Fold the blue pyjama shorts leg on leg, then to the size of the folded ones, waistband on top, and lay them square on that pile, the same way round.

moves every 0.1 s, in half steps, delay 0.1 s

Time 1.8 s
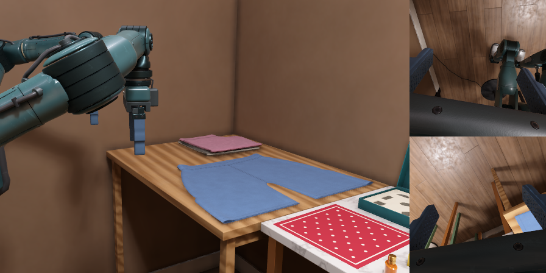C513 R465557457501600500476500597110e460514383 L420559535499600500525500403110e348515548

hold
E492510
E474535
E451565
E436585
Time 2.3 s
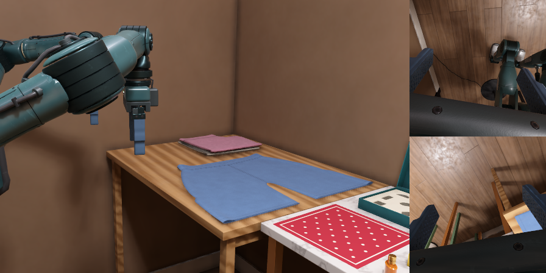C513 R465557457501600500476500597110e460514383 L420559535499600500525500403110e348515548

E436584
E453562
hold
hold
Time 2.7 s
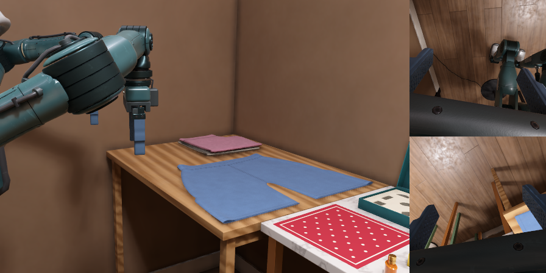C513 R465557457501600500476500597110e460514383 L420559535499600500525500403110e348515548

hold
hold
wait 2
R498504485500500500460 L508500494500498500460
R497510470500500502460 L516500488500496498460
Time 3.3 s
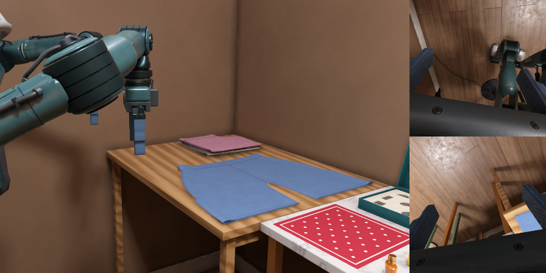C513 R465557457501600500476500597110e460514383 L420559535499600500525500403110e348515548

R498512460500500502460 L520500485500496498460
R496512458500500502460 L523500483500496498460
R495514453500500502466 L526500480500496498468
R495516447 L526500478501494496500
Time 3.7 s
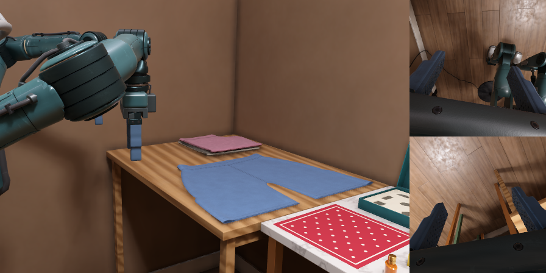C513 R464560448500600499476500597076e463516372 L425560531500600500528500404073e352509545

R494516443500500502500 L529500476501494496500
R495518441 L531500475501494496500
R496520437500500502500e498510437 L534498474501492496500
R495520433499500504500e494510434 L536498474501492496500
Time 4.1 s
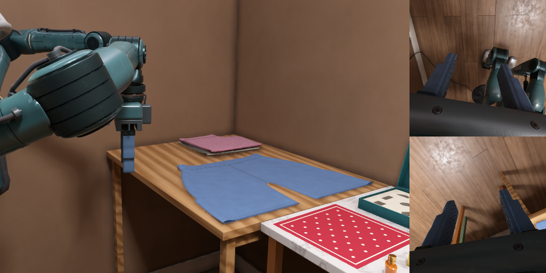C513 R463564435499600500475500597056e463518359 L431560526503600502533501406055e358504542

R493520430 L536500472501492496500
R493522430 L539500471501492496500
R494522428499500504500 L539500471501492496500
R494520426 L537500470501492496500e538488487
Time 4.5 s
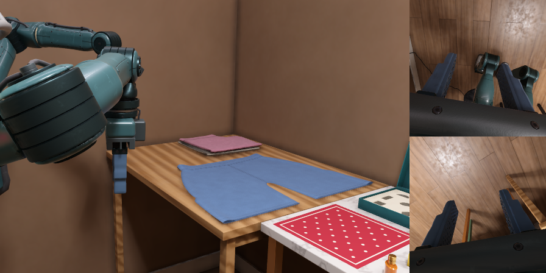C513 R462568422497600499476500597056e462521347 L439559521505600503538501408055e364499539

R492522426 L537500470501492496500e540498496
R492522426498500501500 L539500471501492496500e542502498
R494522428497500503500 L539500471501492496500e542504496
R494522428499500504500 L536500472501492496500e540506496
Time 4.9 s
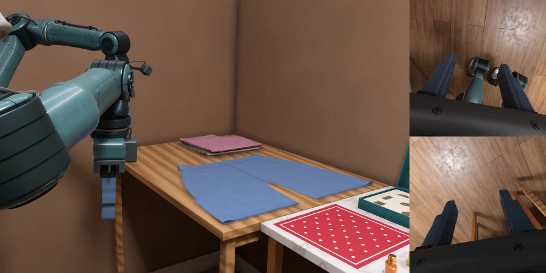C513 R460573405495600499475500597056e457527331 L447559514507600504544501410055e373497537

R493520430 L536500472501492496500e538506495
R495520433500498502500 L534500472501494496500e539506493
R496520437497498503500 L532500473500494498500e538508495
R495518439 L531500477500494498500e536510497
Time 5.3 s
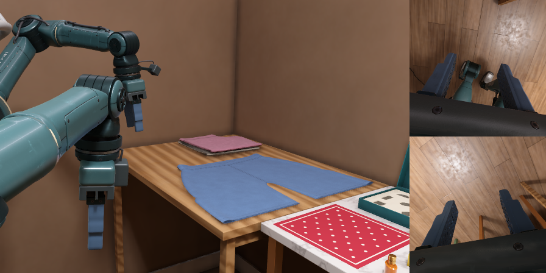C513 R459578388493600499475500597056e446534315 L456559507509599506550501413055e384499535

R494516443500500502500 L530500479501494496500e534512496
R495516447 L528500478501494496500e532512496
R496514451500500502500 L524500479500494498500e528508495
R495514455 L523500483500494498500e526506494
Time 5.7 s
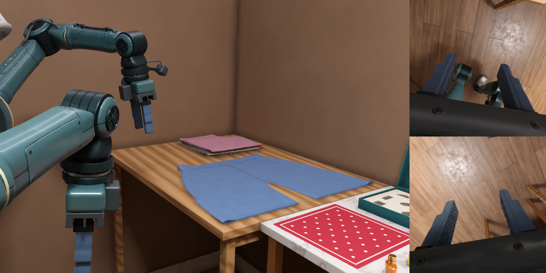C513 R458581377492600498475500597056e439539308 L461559503511599507553500415055e390501535

R496512460 L520500485500496498500e522506493
R498510468500500502500 L516500486500496498500e518506494
R499506481 L510500492
hold
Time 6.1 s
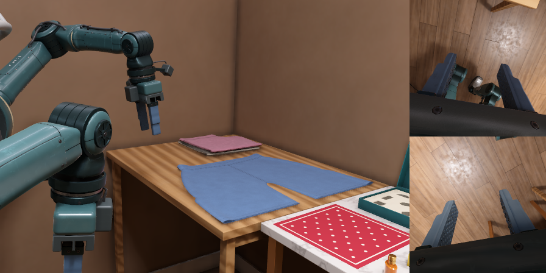C513 R457584368490599498475499597056e430543302 L466559499512599509557500418055e395502533

hold
hold
R500494500 L500496500
R500482500e502480500 L500482500e498482501
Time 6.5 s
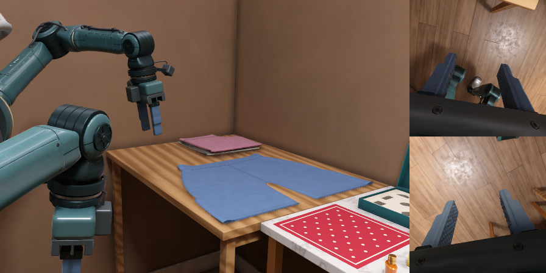C513 R457584367490599498475500597056e430543302 L466559499512599509557500418055e395502533

R500466500e502462500 L500464500e500464502
R500454500e502452500 L500454500e500454500
R500452500e502454500 L498452500e498454500
R500452500e502456500 L500452500e498456500
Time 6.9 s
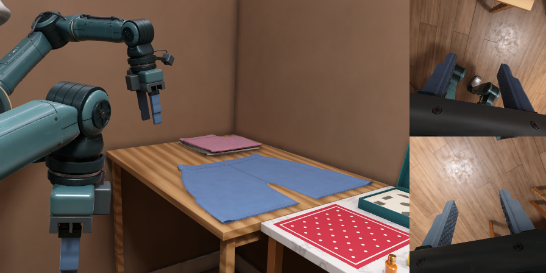C513 R457576367490599498475500597056e430536302 L466551499512599508557500418055e395496533

R500462500e500458500 L500462500e500460500
R500478500e500470500 L500480500e501472502
R500494500
hold
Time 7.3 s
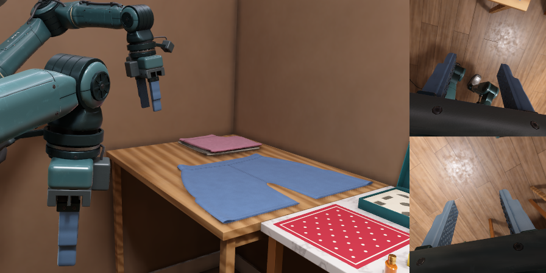C513 R457569367490599498475500597056e430527302 L466544499512599509557500418055e396487533

hold
hold
hold
B501501501
B504504502
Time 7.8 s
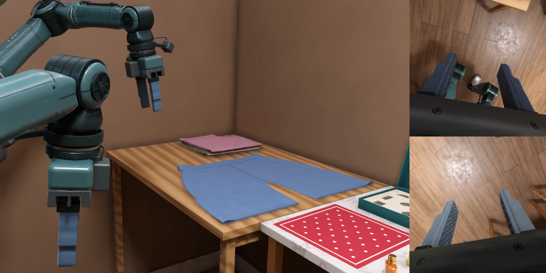C513 R457569368490599498475500597056e431527302 L466544499512599509557500418055e395487533

B508508504
B513512507
B517516510
B521520512
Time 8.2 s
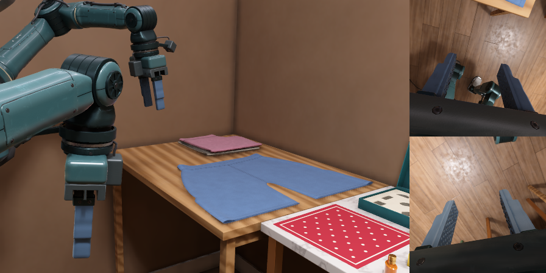C513 R462569375490599498473500596056e437527309 L468544507512599509558500419055e397487540

B525523514
B528526516
B530529518
B533532519
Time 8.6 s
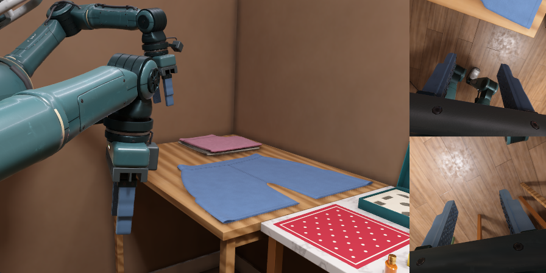C513 R473569394490599497468500595056e451527327 L473544526512599509562500422055e400487555

B536534521
B537536522
B538537522
B540538523
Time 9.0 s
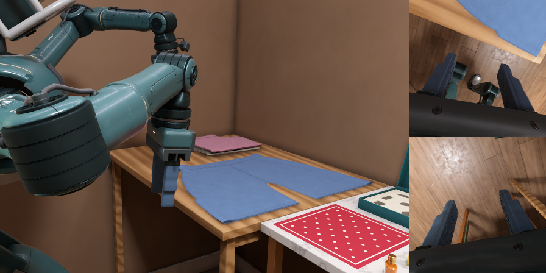C513 R486569420490599496462500592056e468527352 L477544552511599510567500426055e402487576

B540539523
B540539523
B539538523
B539537523
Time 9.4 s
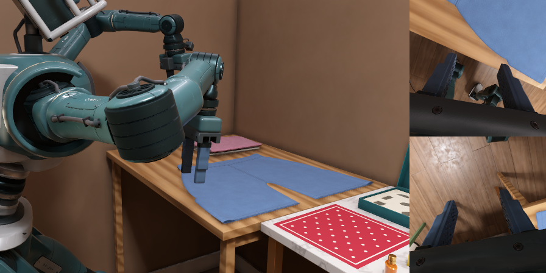C513 R498569450491599496455500590056e485527380 L480544581510599511572500431055e404487600

B537536522
B535534520
B533532519
B531529518
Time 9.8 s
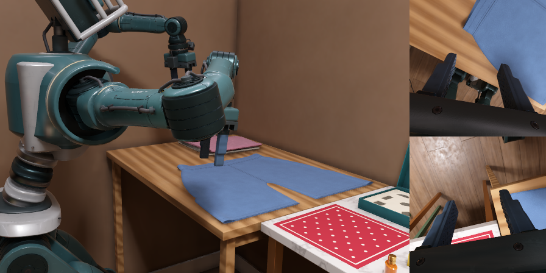C513 R507569477491599495450500587056e499527407 L481544607509599511577500436055e404487621

B528526516
R500500500 B524523514
B520519511
B516515509
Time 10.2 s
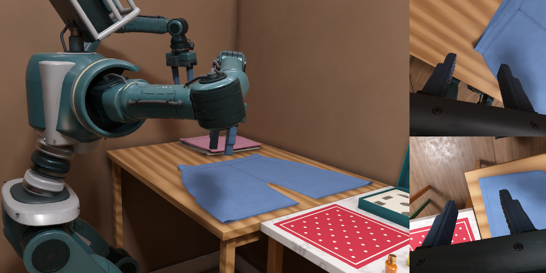C513 R512569496491599495446500584056e507527425 L480544625509599512579500439055e403487635

B513512507
B509508505
hold
hold
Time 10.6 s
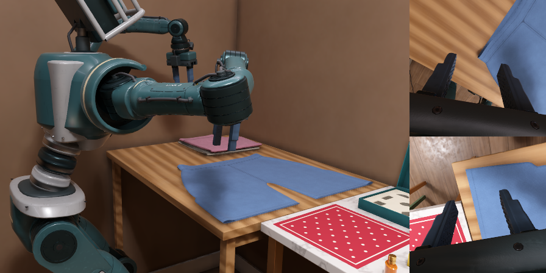C513 R514569503491599494445500583056e510527432 L480544631509599512580500440055e402487640

hold
hold
hold
hold
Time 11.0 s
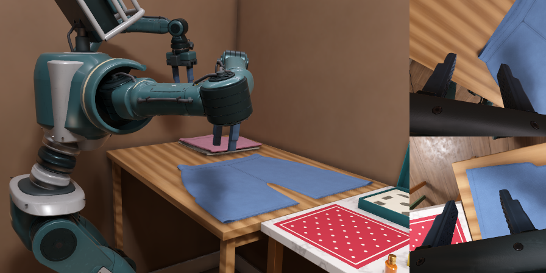C513 R514569503491599495445500583056e510527432 L480544630509599512580500440055e402487640

hold
E504488
E512466
E520444
E523437
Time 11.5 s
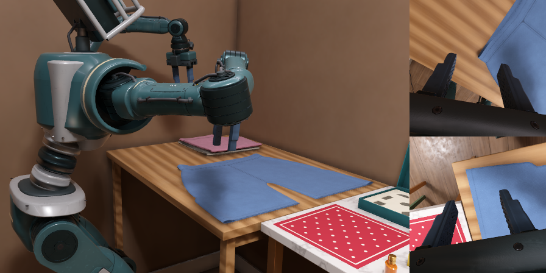C513 R514569503491599495445500583056e510527432 L480544630509599512580500440055e402487640

E517452
hold
hold
hold
